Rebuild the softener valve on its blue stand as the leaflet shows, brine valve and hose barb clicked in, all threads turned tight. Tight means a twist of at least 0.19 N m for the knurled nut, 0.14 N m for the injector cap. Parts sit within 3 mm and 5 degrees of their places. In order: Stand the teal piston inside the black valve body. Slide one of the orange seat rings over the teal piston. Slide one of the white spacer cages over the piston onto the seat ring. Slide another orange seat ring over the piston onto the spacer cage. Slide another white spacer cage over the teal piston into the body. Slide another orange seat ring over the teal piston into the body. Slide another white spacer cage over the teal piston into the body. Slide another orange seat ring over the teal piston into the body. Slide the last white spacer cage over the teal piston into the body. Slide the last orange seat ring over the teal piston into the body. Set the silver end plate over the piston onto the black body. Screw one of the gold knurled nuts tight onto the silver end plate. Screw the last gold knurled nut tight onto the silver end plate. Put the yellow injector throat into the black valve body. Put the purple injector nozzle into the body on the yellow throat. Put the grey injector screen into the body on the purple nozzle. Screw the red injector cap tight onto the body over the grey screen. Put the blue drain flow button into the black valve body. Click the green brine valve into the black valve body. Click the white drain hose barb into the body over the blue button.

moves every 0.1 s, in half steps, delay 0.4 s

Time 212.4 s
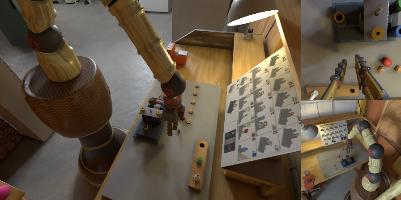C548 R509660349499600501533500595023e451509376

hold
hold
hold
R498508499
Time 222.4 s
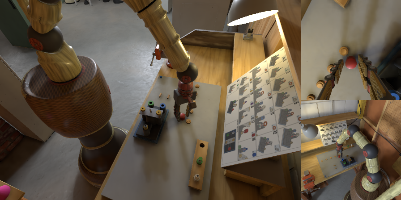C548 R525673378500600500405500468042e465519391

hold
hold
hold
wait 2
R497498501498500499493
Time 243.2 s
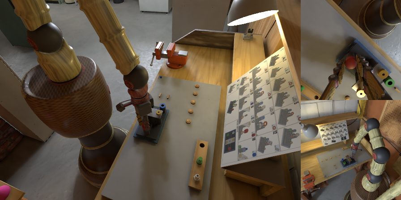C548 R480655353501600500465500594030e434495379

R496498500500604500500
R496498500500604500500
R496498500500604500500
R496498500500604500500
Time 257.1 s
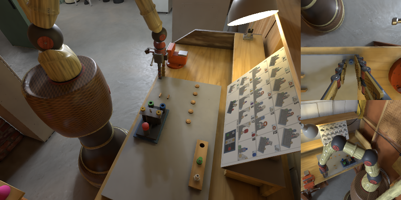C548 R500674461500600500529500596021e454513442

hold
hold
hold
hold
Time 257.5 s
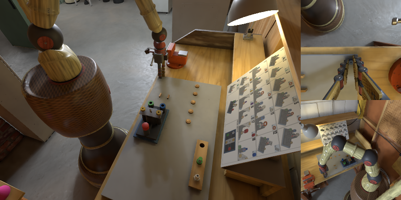C548 R500674461500600500529500596011e454513442

hold
R499498497500500500504
hold
hold
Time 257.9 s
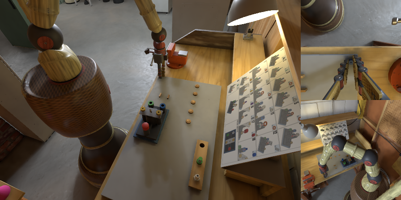C548 R500674461501600500529500596011e454513442

R500480496
R498462488
R499450471
R498450449
R499452426
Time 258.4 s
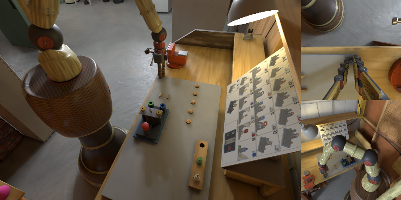C548 R500674461500600500529500596011e454513442

R499458410499502502500
R500464402
R499470400
R500476398
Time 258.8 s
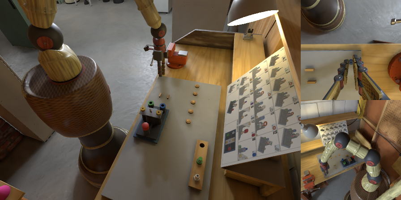C548 R500667457501600500529500596011e450505437

R498480397497502501500
R498482397
R498486397498502499500
R497490394
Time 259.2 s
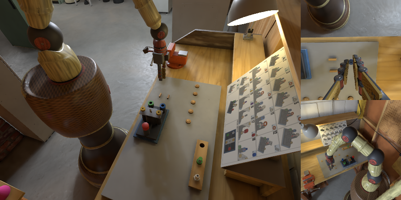C548 R500658435500600501530499595011e447499424

R498490397
R499494402497502501500
R498498412
R499502432
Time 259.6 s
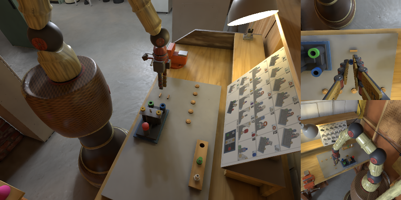C548 R500654413500600501531499595011e445496411

R500506454
R499504478
hold
hold
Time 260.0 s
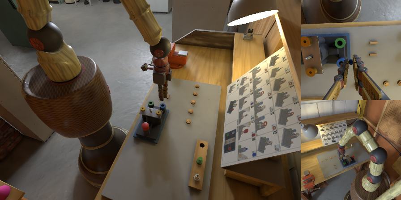C548 R500653392500600501532499595011e444496400

hold
hold
hold
R497496501
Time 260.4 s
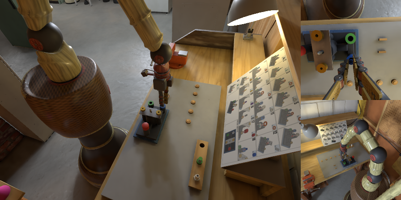C548 R501655385500600500532500595011e445497397

R497496503
hold
hold
hold
R497502501
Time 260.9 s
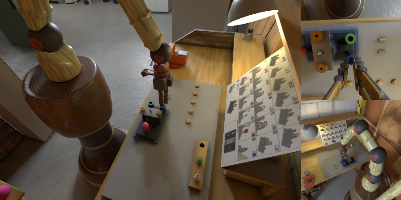C548 R500654385500600500532500595011e445497397

R497508501
R497510501
R497508501
R497504501
hold
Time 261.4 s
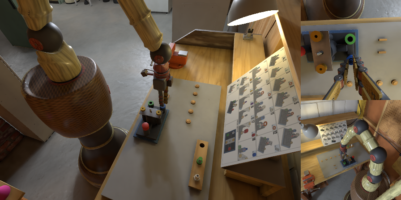C548 R500655386500600500532500595011e445498397

hold
hold
hold
R497496501500500500513
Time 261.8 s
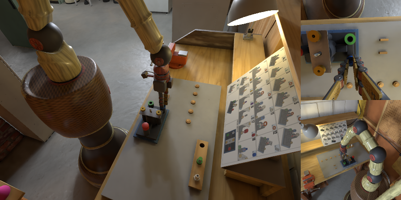C548 R500657386500600500532500595011e447499397

hold
hold
hold
hold
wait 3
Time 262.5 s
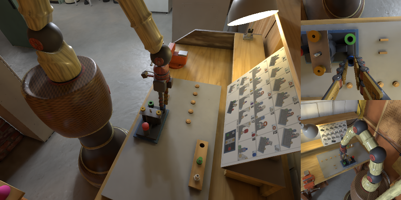C548 R500657386500600500532500595020e447499397

R497482501500500500511
R498464499
R506452487
R512452472
R526464448
R538480427
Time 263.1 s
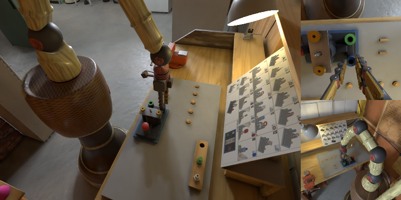C548 R500657386500600500532500595024e446498397

R544498412
R546510407
R547516405
R546520407
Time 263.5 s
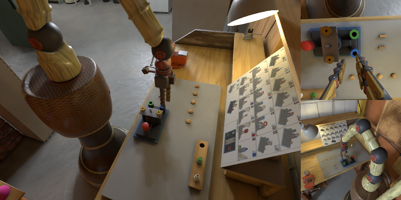C548 R504647379500600500532500595032e443495395

R546522407
R546522407
R546522407
R546522409
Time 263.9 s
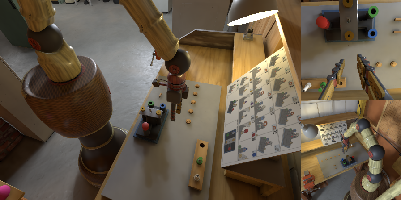C548 R513648362499600501532499595035e450502384

R545518410
R542514416
R533508434
R521502455
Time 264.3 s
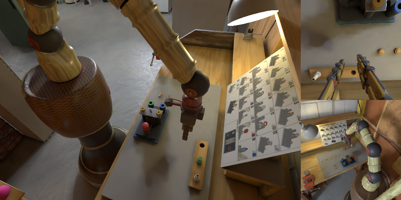C548 R525655339499600501532499595035e457514372

R509496478
R502496494
R499496502
hold
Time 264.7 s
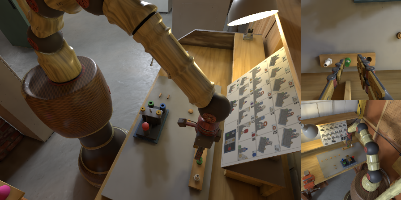C548 R535659321499600501532499595035e463526363

hold
hold
R497512501
R497530503
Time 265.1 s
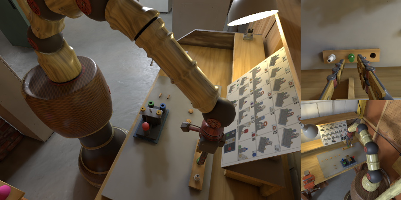C548 R537659317500600500532500595035e463528361

R497540503
R499538502
R497532503
R497522503
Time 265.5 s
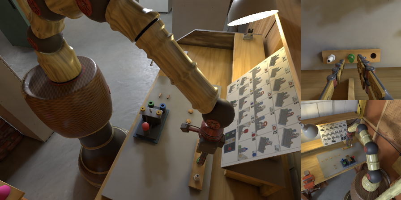C548 R536661318500600500532500595035e464529361

R497510501
R497500501
hold
hold
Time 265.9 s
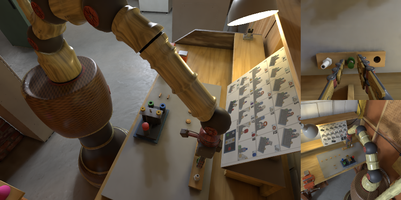C548 R537670318499600500532500595035e466534360

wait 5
R497494503500500500477
hold
R497496501
hold
hold
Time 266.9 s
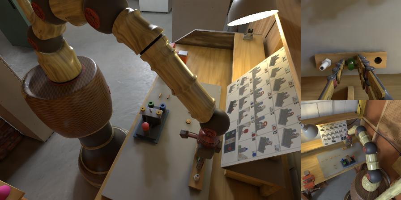C548 R537671318500600500532500595035e466536360

hold
hold
hold
hold
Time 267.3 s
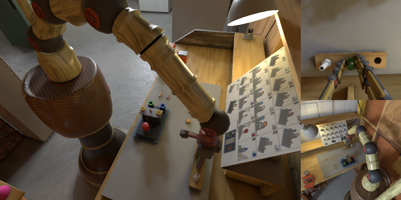C548 R536671318500600500532500595030e466536360

hold
hold
hold
R497480501
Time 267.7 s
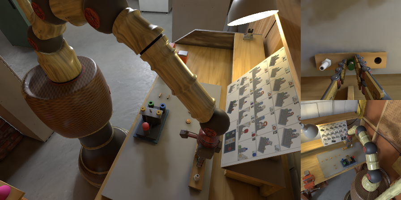C548 R537671318500600500532500595022e466536360

R497464503
R493446510
R488440523
R482436542
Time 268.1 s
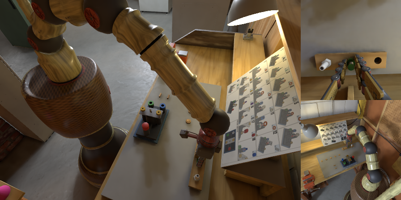C548 R537671318500600500532500595021e466536360

R473440563
R466446579
R460454587
R457462590
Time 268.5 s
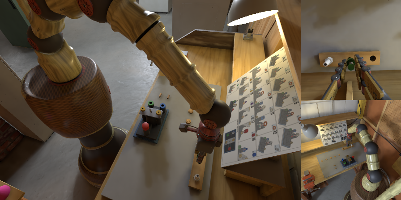C548 R536663319500600500532500595021e463527362

R453470591
R451476590502500501500
R448480591
R445484592
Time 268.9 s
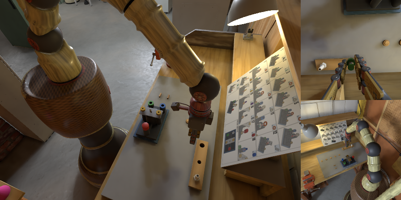C548 R529650336501600499532501595021e457513372

R443488589
R439494587
R436500584
R429506579
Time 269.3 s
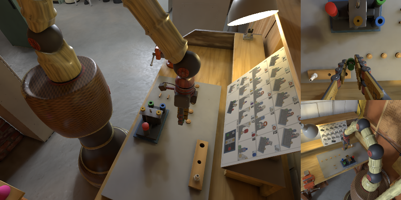C548 R518645355501600499532501595021e450501383

R427510573
R427516564
R430520553
R443520537
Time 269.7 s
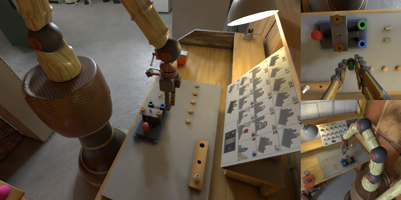C548 R506645374500600499532501595021e442494393

R457516523
R477506512
hold
hold
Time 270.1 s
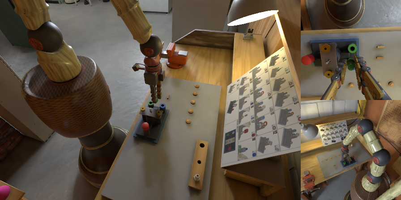C548 R490648388500600499532501595021e436491400

hold
R498504499
R498510499
R497510501
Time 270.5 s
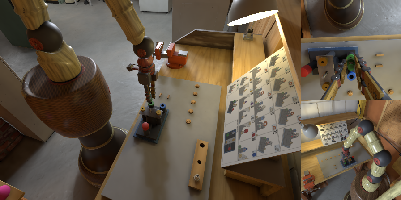C548 R485651391500600500532500595021e435491401

R497508501
R497508501
R498506499
R497504501
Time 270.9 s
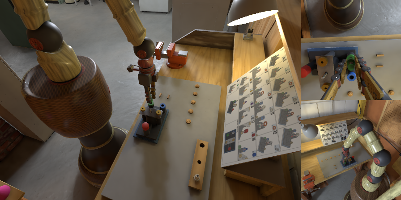C548 R485652391500600500532500595021e436492400

hold
hold
R497506501
R497510501
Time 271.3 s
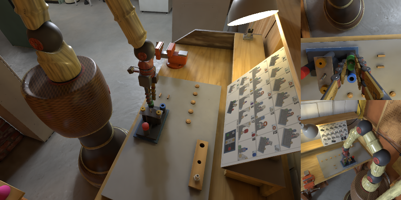C548 R485654391500600500532500595021e437493400

R497512501
R497514501
R497516501
R497518501
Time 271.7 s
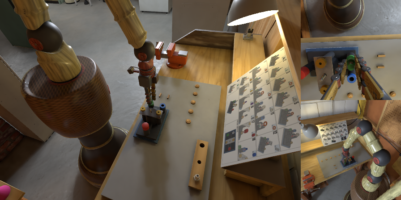C548 R485655391500600500532500595021e438493400

R497516501
hold
hold
R497506501
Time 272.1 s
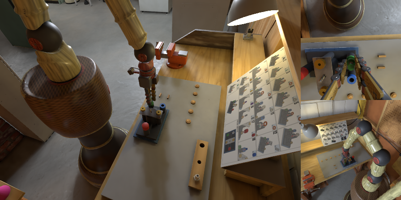C548 R485656391500600500532500595021e439494400

R497502501
R497498501
R497494501
R497492501
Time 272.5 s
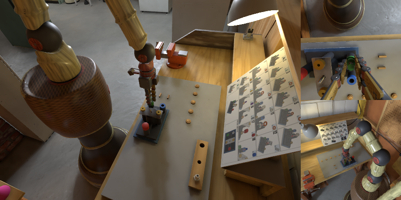C548 R485657391500600500532500595021e439495400

hold
hold
R497494501
R497496501
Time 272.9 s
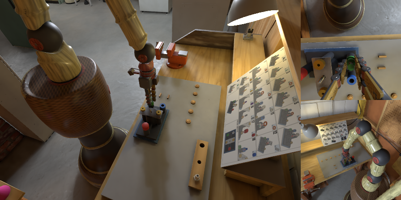C548 R485657391500600500532500595021e439494400

hold
hold
R497496501500500500513
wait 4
R497498501
hold
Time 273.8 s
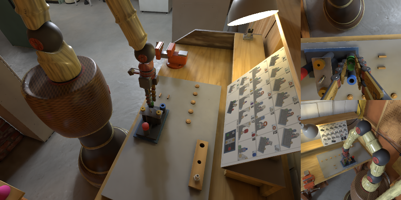C548 R485657391500600500532500595021e439494400

hold
hold
hold
R497480501
R497464501
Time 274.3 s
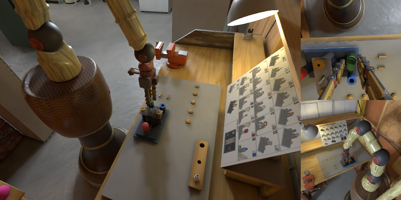C548 R485657391500600500532500595035e439494400

R497448501
R499442497
R508448482
R518460462
R531472437
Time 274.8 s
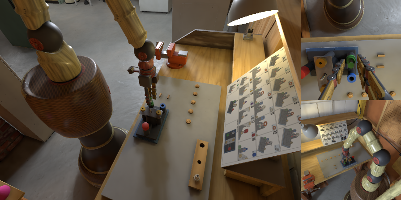C548 R485653391500600500532500595035e436492400

R540482417
R545494406
R545500404
R545504404
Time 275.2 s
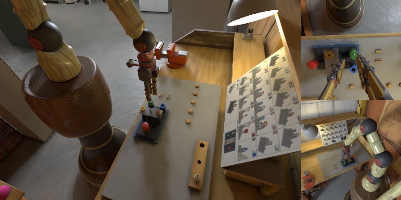C548 R487643387500600500532500595035e430487400

R545508404
R545510406
R545512406
R545516406
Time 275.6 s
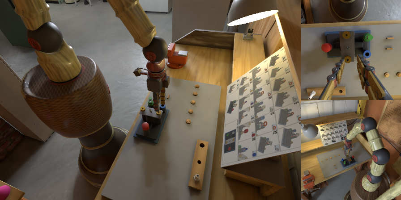C548 R497641368500600501532499595035e436490390

R545518406
R544522408
R546524409
R546526409
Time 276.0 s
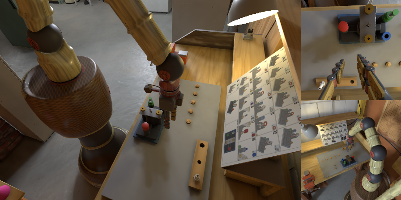C548 R508644347499600501532499595035e444499379

R543528410
R541530415
R537530422
R530524441
